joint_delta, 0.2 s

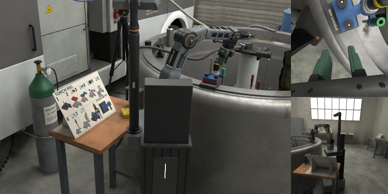R joints 59 15 84 14 85 -110, 326 -354 1233, 17 18 -97, 76 -65 1, 35. Torso joints 574. Base. Camera -1694 105 1949, 90 0 -43, 1 -100 1

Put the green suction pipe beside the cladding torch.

done
